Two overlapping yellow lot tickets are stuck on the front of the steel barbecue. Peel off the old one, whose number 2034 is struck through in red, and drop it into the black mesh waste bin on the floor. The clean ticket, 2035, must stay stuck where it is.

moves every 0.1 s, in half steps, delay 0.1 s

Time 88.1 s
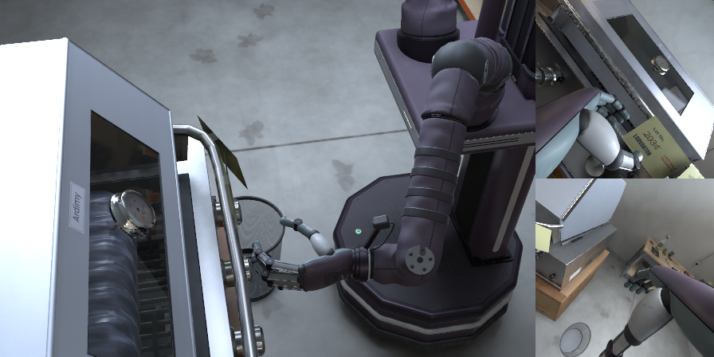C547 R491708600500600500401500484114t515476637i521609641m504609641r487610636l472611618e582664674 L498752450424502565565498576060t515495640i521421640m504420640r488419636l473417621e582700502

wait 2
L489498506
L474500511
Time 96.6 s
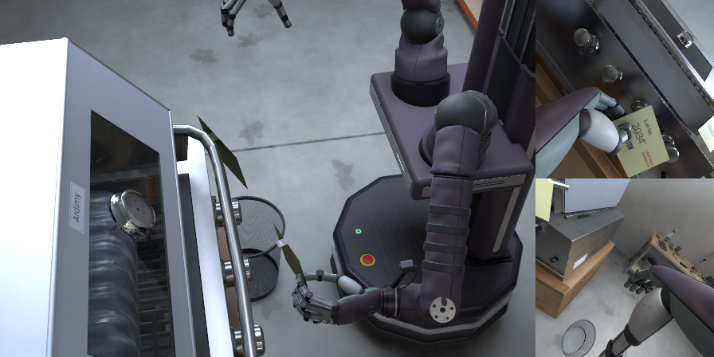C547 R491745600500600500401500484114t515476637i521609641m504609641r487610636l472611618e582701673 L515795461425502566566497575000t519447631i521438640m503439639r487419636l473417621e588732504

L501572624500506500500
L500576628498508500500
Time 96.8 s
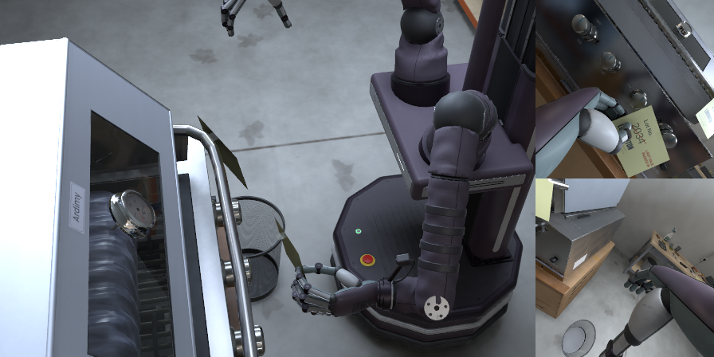C547 R491745600500600500401500484114t515476637i521609641m504609641r487610636l472611618e582701673 L515801470426502567567497574000t519447631i521438640m503439639r487419636l473417621e587731505

L498576631498508498500e470514504
L494576631498508498500
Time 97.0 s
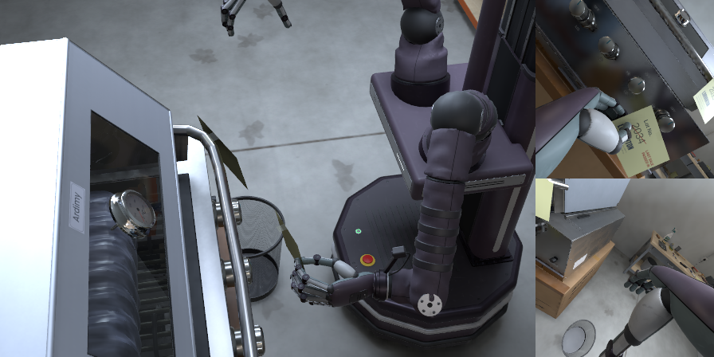C547 R491745600500600500401500484114t515476637i521609641m504609641r487610636l472611618e582701673 L515807480427502568568497573000t519447631i521438640m503439639r487419636l473417621e586731505

L494576631498508498500
L492576632497508496500
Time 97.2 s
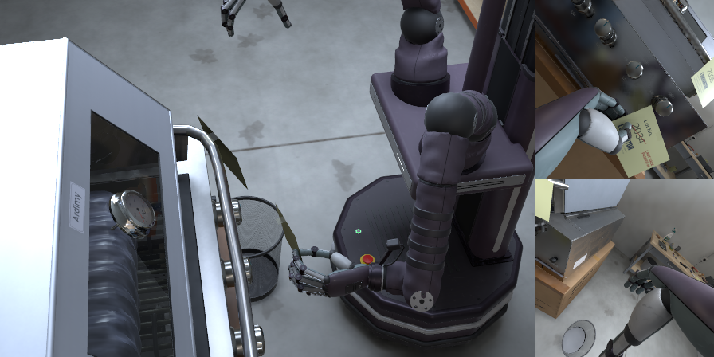C547 R491745600500600500401500484114t515476637i521609641m504609641r487610636l472611618e581701673 L515813490428502570569497572000t519447631i521438640m503439639r487419636l473417621e584732505

L490576630497508496500
L488576630495510497500
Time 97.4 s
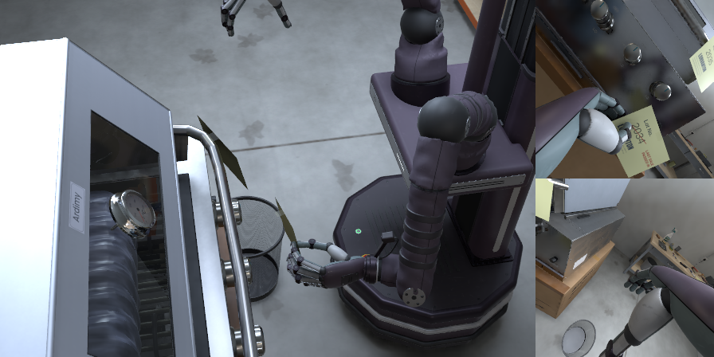C547 R491745600500600500401500484114t515476637i521609641m504609641r487610636l472611618e581701673 L514820501430503571571497570000t519447631i521438640m503439639r487419636l473417621e581735505

L486574631495510495500
L484574631495510495500
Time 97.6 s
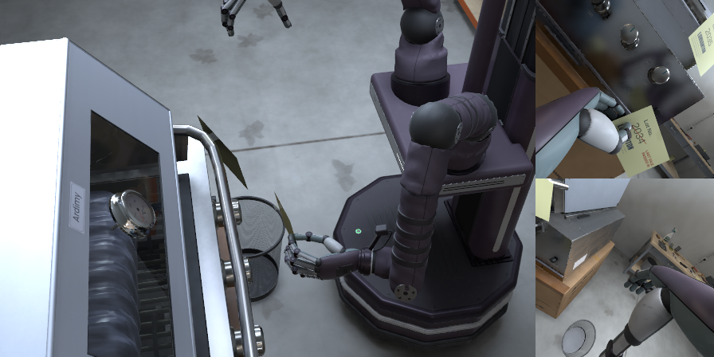C547 R491745600500600500401500484114t515476637i521609641m504609641r487610636l472611618e582701673 L513826511431505573573498569000t519447631i521438640m503439639r487419636l473417621e577738505

L481572630493508495500e435552510
L479574630493508493500
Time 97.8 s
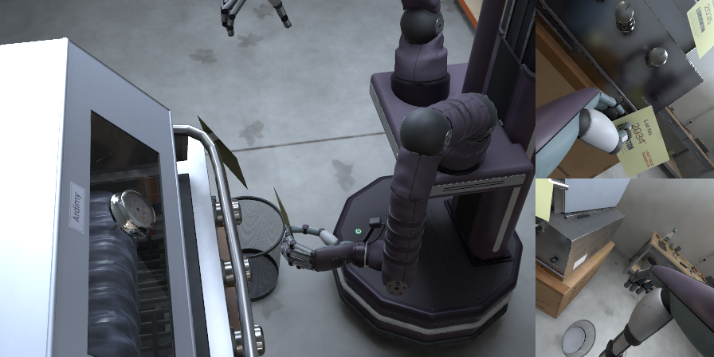C547 R491745600500600500401500484114t515476637i521609641m504609641r487610636l472611618e582701673 L511832522433507574574497567000t519447631i521438640m503439639r487419636l473417621e573741505

L475572629493508493500
L471572629490508492500
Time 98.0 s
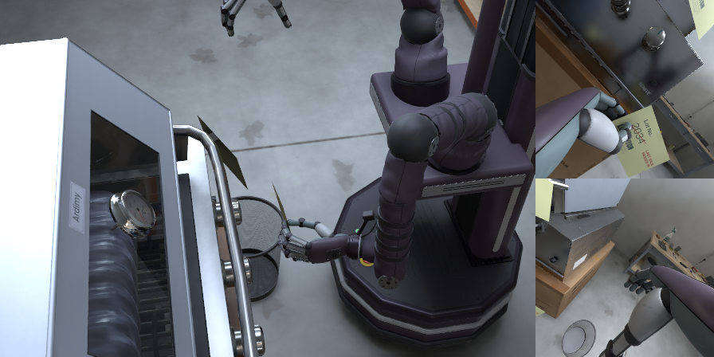C547 R491745600500600500401500484114t515476637i521609641m504609641r487610636l472611618e582701673 L510838532435509575576497565000t519447631i521438640m503439639r487419636l473417621e567746506

L467570630490508492500
L465568629488508490500
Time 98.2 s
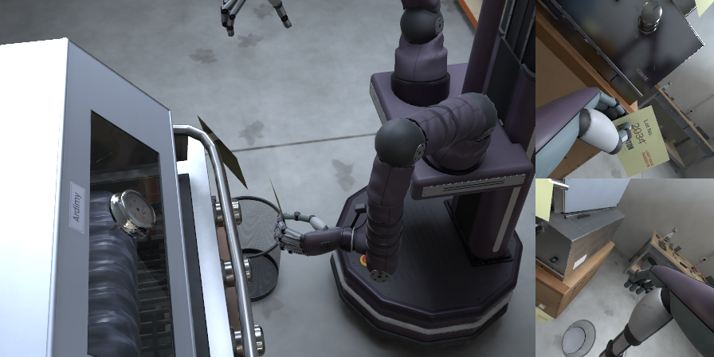C547 R491745600500600500401500484114t515476637i521609641m504609641r487610636l472611618e582701673 L507844542437513577577497564000t519447631i521438640m503439639r487419636l473417621e562750507

L461568627488510488500
L457566628487510486500
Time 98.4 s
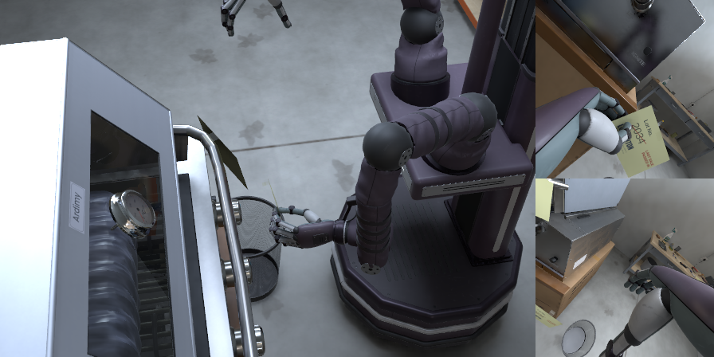C547 R491745600500600500401500484114t515476637i521609641m504609641r487610636l472611618e582701673 L504850553439516578578497562000t519447631i521438640m503439639r487419636l473417621e557755510

L452566627485510486500
L448566624483510485500e436536573
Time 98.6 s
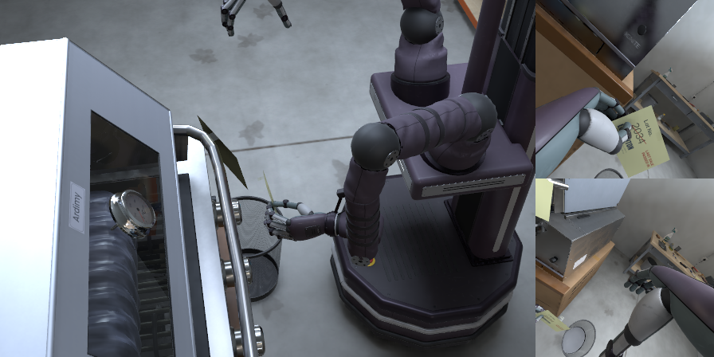C547 R491745600500600500401500484114t515476637i521609641m504609641r487610636l472611618e582701673 L501856563442521579580496560000t519447631i521438640m503439639r487419636l473417621e551759514

L445568622483510485500e439536576
L447574618483508485500e440540582
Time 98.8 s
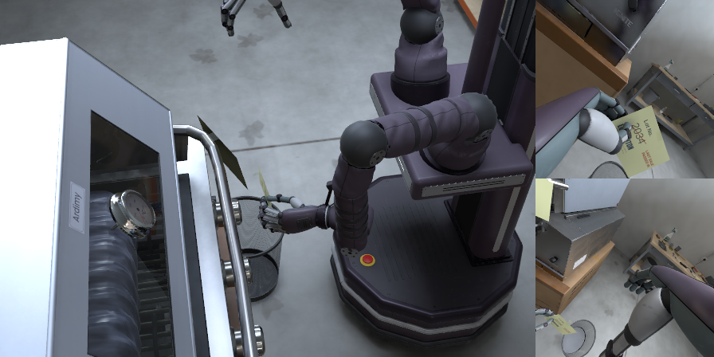C547 R491745600500600500401500484114t515476637i521609641m504609641r487610636l472611618e582701673 L496862572445527579582496558000t519447631i521438640m503439639r487419636l473417621e546762519

L450580613483508487500
L452588605485508486500
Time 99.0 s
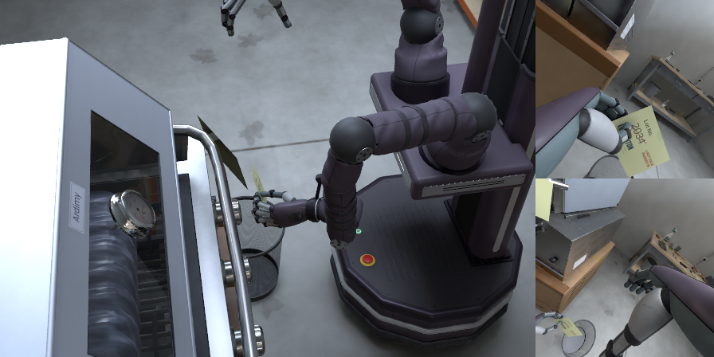C547 R491745601500600500401500484114t515476637i521609641m504609641r487610636l472611618e582701673 L492868582449533579583495556000t519447631i521438640m503439639r487419636l473417621e541765525

L455594598486506488500
L458600589488506488500
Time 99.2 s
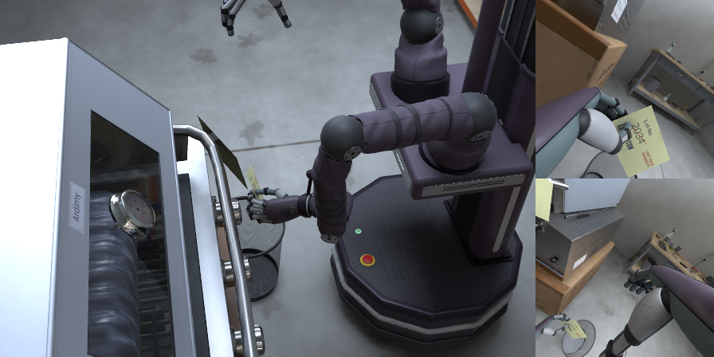C547 R491745601500600500401500484114t515476637i521609641m504609641r487610636l472611618e582701673 L488876590452538579584494554000t519447631i521438640m503439639r487419636l473417621e537770532

L462604580488506490500
L468610567490504492500
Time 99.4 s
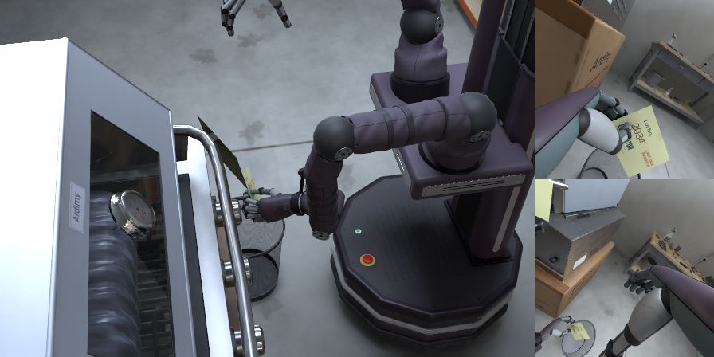C547 R491745601500600500401500484114t515476637i521609641m504609641r487610636l472611618e582701673 L485884597455542579585493553000t519447631i521438640m503439639r487419636l473417621e533776538

L473612560491504494500
L479614549493502493500
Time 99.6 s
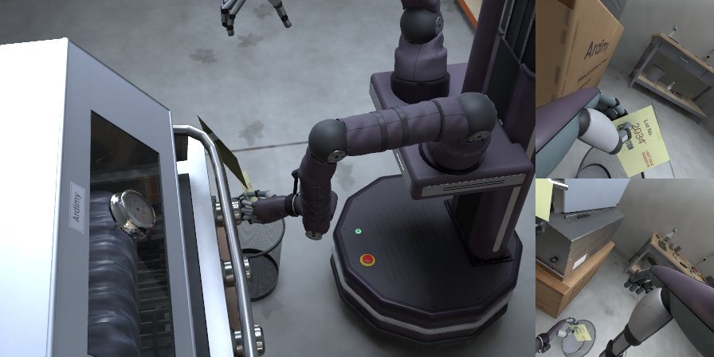C547 R491745601500600500401500484114t515476637i521609641m504609641r487610636l472611618e582701673 L482893603457545578585493551000t519447631i521438640m503439639r487419636l473417621e531783543

L481612542493502495500
L487612531495502495500
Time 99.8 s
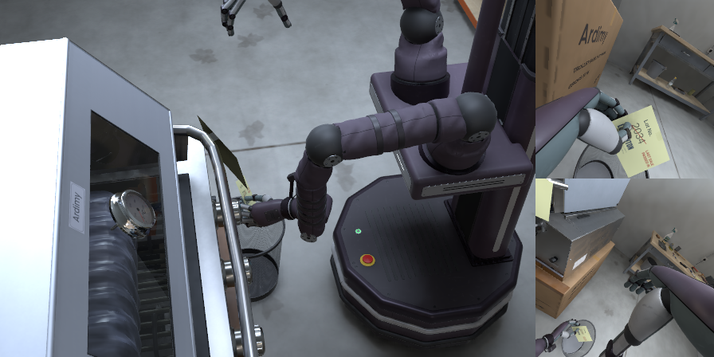C547 R491745601500600500401500484114t515476637i521609641m504609641r487610636l472611618e582701673 L480903607458547578586492551000t519447631i521438640m503439639r487419636l473417621e530790548

L490610524495502497500
L493606518
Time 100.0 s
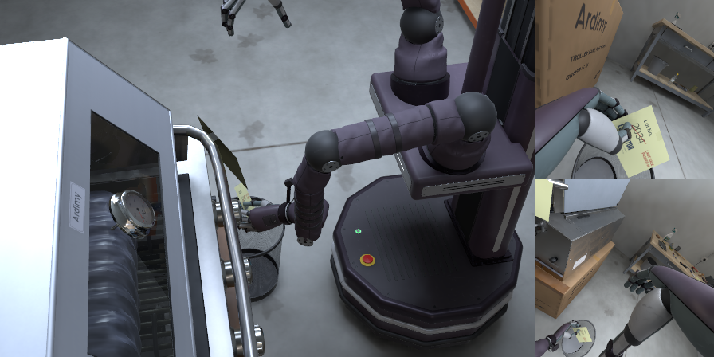C547 R491745601500600500401500484114t515476637i521609641m504609641r487610636l472611618e582701673 L479912609460548578586492550000t519447631i521438640m503439639r487419636l473417621e530798551

L496602513
L498590509498500498500e526592507
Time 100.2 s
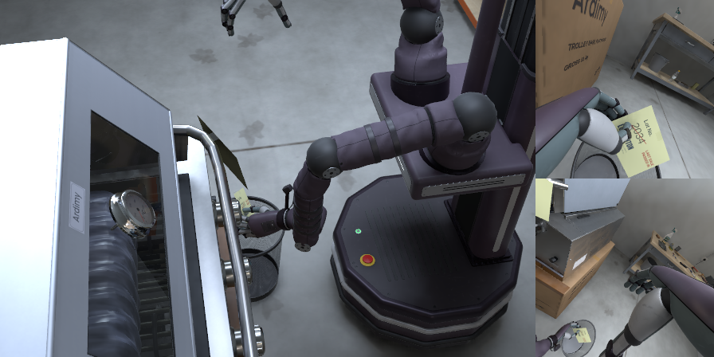C547 R491745601500600500401500484114t515476637i521609641m504609641r487610636l472611618e582701673 L479921611460549578586492550000t519447631i521438640m503439639r487419636l473417621e531807554

L501574504e529580491
L500546500e522554486
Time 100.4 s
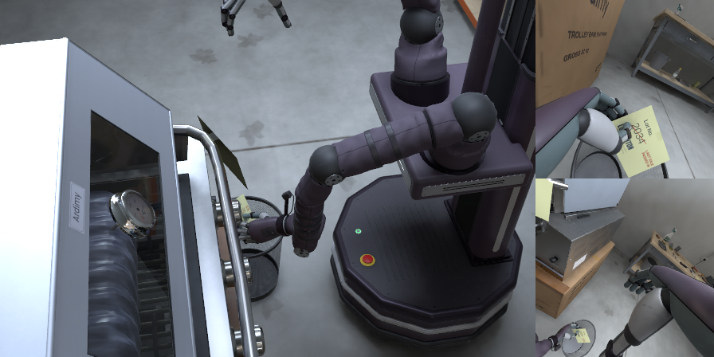C547 R491745601500600500401500484114t515476637i521609641m504609641r487610636l472611618e582701673 L479928612461549578586491549000t519447631i521438640m503439639r487419636l473417621e533814555

hold
hold
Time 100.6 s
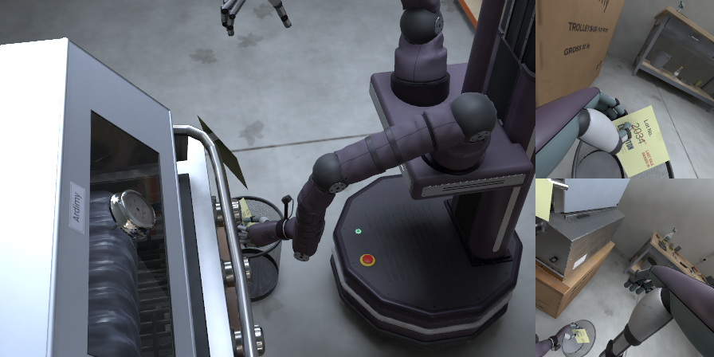C547 R491745601500600500401500484114t515476637i521609641m504609641r487610636l472611618e582701673 L478932612461550577586491550000t519447631i521438640m503439639r487419636l473417621e535820554

hold
hold
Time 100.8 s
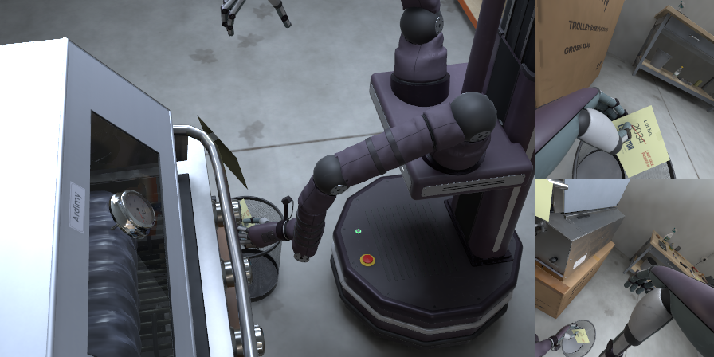C547 R491745601500600500401500484114t515476637i521609641m504609641r487610636l472611618e582701673 L478933611461550577586491550000t519447631i521438640m503439639r487419636l473417621e536821553

hold
hold
L500500500
L500500498
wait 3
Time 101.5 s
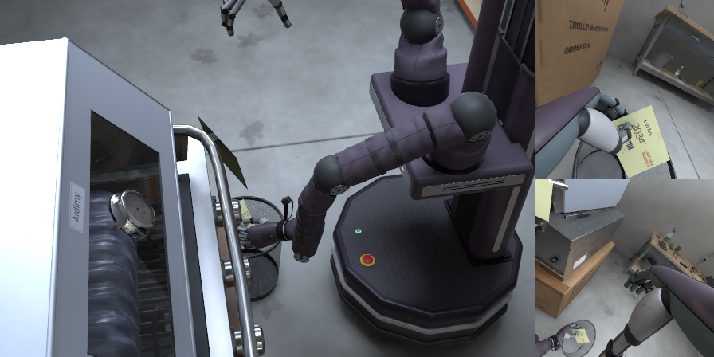C547 R491745601500600500401500484114t515476637i521609641m504609641r487610636l472611618e582701673 L478933611461550577586491550000t519447631i521438640m503439639r487419636l473417621e536821553

L500492500t500499500i500501500m501500501
L500486500i500501500m500500501
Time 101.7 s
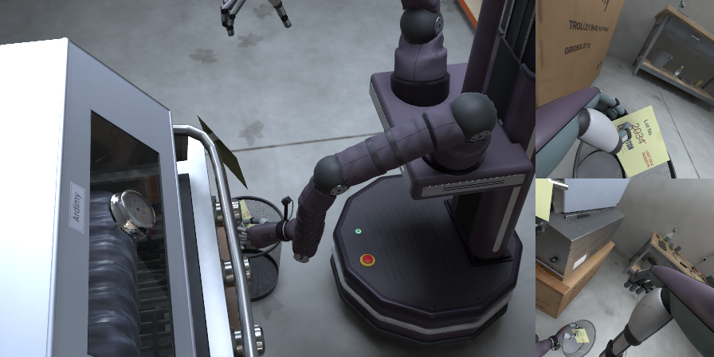C547 R491745601500600500401500484114t515476637i521609641m504609641r487610636l472611618e582701673 L478933611461550577586491550000t519447631i521438640m503439639r487419636l473417621e536821553

L500478500t500501500i500499500m500499500r500499500l500499500
L502472500t500503500i500497500m499497499r500496500l500496500
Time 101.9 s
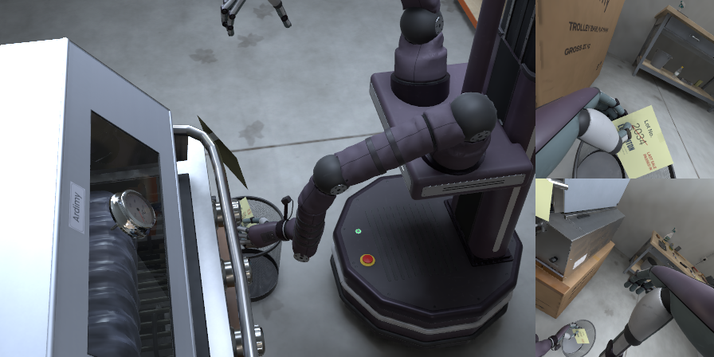C547 R491745601500600500401500484114t515476637i521609641m504609641r487610636l472611618e582701673 L478932611461550577586491550000t519448631i521437641m504438641r487419636l473417621e535820553

L504464499t500505501i500495500m500495499r500494500l500494500
L504456499t498531507i500484500m500484500r500484500l500484500
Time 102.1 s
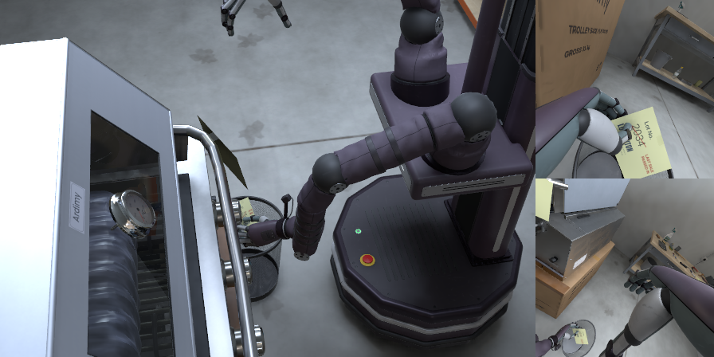C547 R491745601500600500401500484114t515476637i521609641m504609641r487610636l472611618e582701673 L478930611460550577586491550000t519449631i521435641m503436640r487417636l473415621e535819553

L506448497t497539508i500477500m500476501r500479500l500478499
L507440497t497539506i500484500m501484501r500485500l500486499
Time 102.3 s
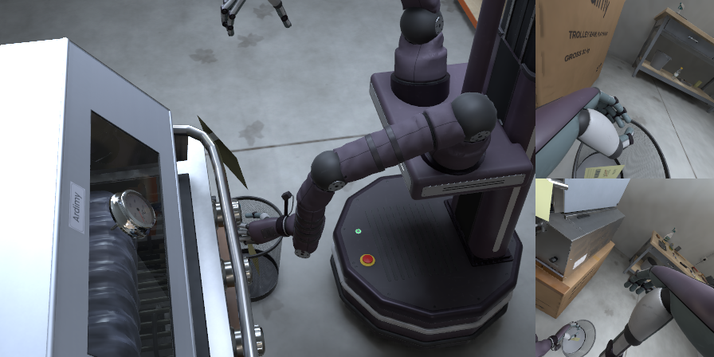C547 R491745601500600500401500484114t515476637i521609641m504609641r487610636l472611618e582701673 L479926611460550577586491550025t518466636i521425641m503427640r487407636l473404621e534816552

L509430496t498524502i500495500r500497499l500499499
L511420494t499513500r500506500l500510502
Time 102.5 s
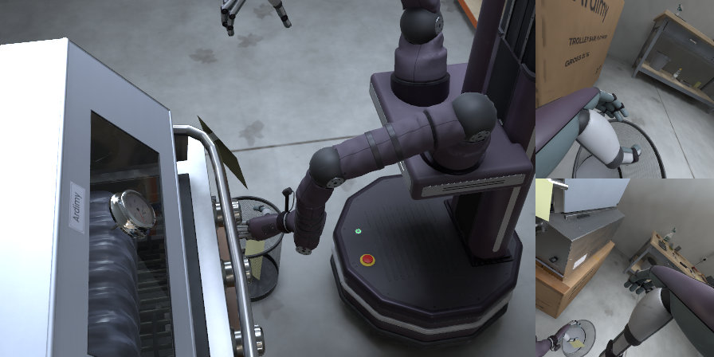C547 R491745601500600500401500484114t515476637i521609641m504609641r487610636l472611618e582701673 L479922610460550577586491550062t516491640i521414641m504415641r487397636l473395621e533811551

L515410491m500501500r500508500l500507499
L517400491r500509500l500506499
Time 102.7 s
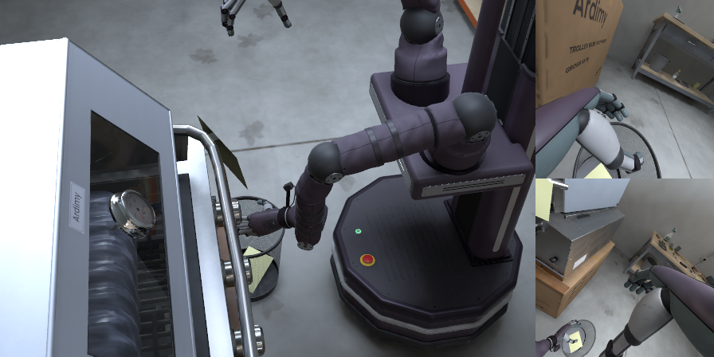C547 R491745601500600500401500484114t515476637i521609641m504609641r487610636l472611618e582701673 L480915610460550577586491550069t515499640i521415641m504415641r487401636l473401622e532806549

L521392490t500501500r500509500l500506499
L522388490r500509500l500506500
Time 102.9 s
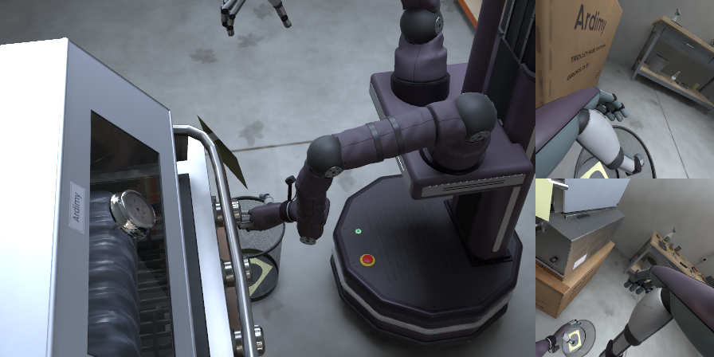C547 R491745601500600500401500484114t515476637i521609641m504609641r487610636l472611618e582701673 L481907609460550577586491550070t515500640i521416641m504415641r487407636l473405621e531798547

L521402490l500506500
L517422491l500504500
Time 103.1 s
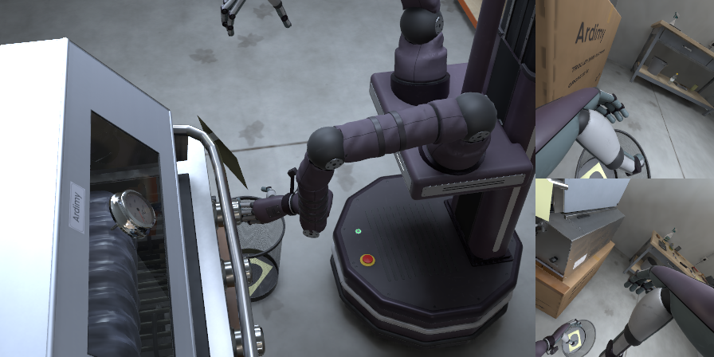C547 R491745601500600500401500484114t515476637i521609641m504609641r487610636l472611618e582701673 L483898608460550577586491550070t515500640i521416641m504416641r487413636l473409621e531790545

L511450494
hold
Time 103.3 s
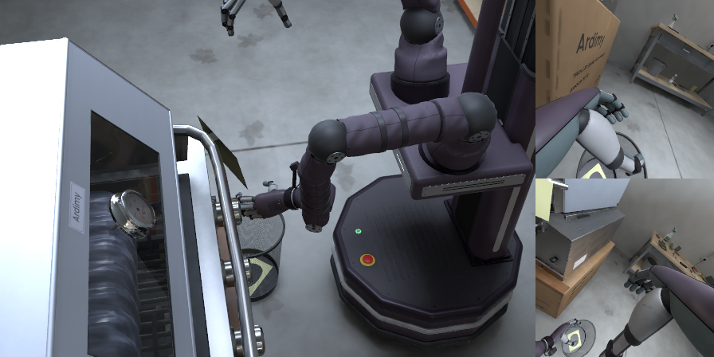C547 R491745601500600500401500484114t515476637i521609641m504609641r487610636l472611618e582701673 L484893607460550577586491550070t515500640i521416641m504416641r487414636l473412621e531783544

hold
hold
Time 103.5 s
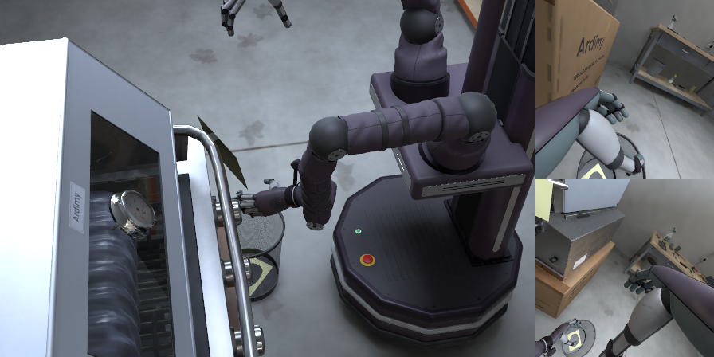C547 R491745601500600500401500484114t515476637i521609641m504609641r487610636l472611618e582701673 L485891607460550577586491550070t515500640i521416641m504416641r487414636l473412621e531781543

hold
hold
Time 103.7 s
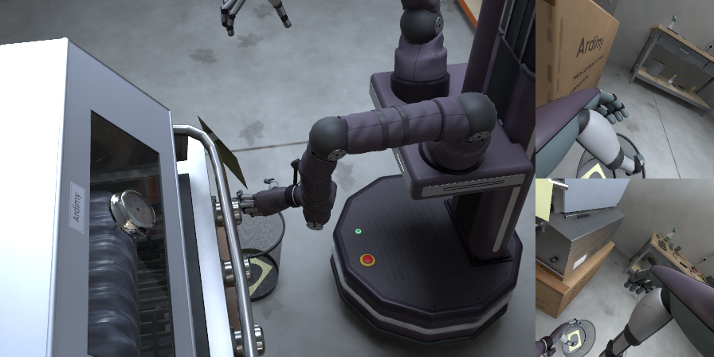C547 R491745601500600500401500484114t515476637i521609641m504609641r487610636l472611618e582701673 L485891607461550577586491550070t515500640i521416641m504416641r487414636l473412621e531780543

hold
hold
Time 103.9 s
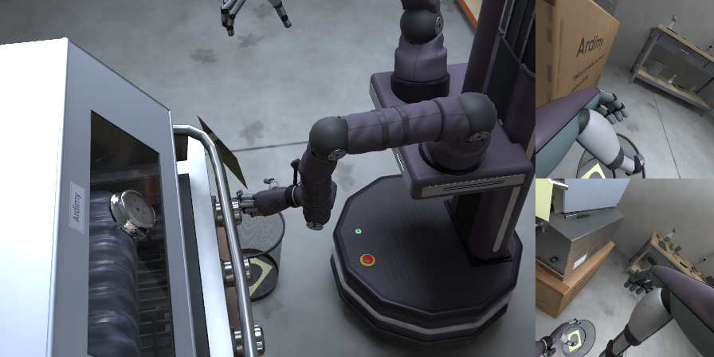C547 R491745601500600500401500484114t515476637i521609641m504609641r487610636l472611618e582701673 L485891607461550577586491550070t515500640i521416641m504416641r487414636l473412621e531780543

hold
hold
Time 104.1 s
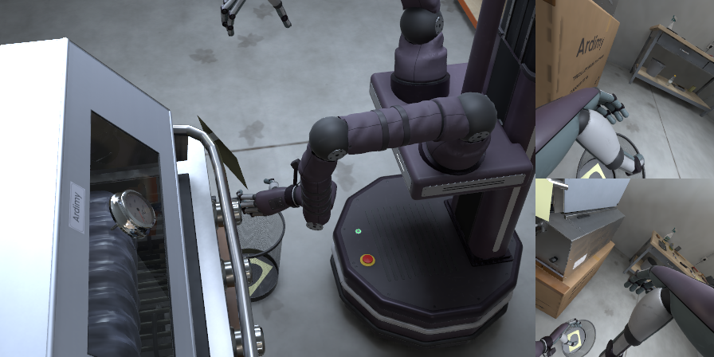C547 R491745601500600500401500484114t515476637i521609641m504609641r487610636l472611618e582701673 L485891607461550577586491550070t515500640i521416641m504416641r487414636l473412621e531780543

hold
hold
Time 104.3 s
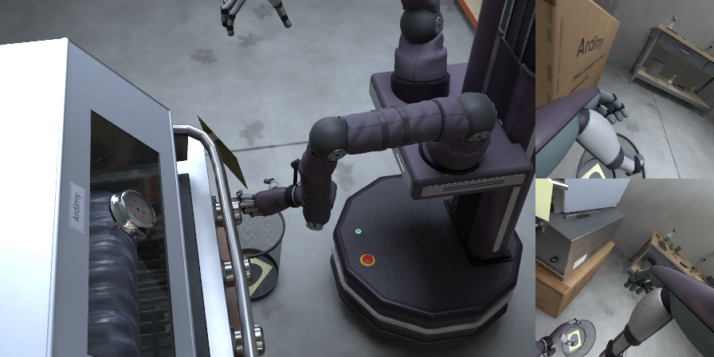C547 R491745601500600500401500484114t515476637i521609641m504609641r487610636l472611618e582701673 L485891607461550577586491550070t515500640i521416641m504416641r487414636l473412621e531780543

done
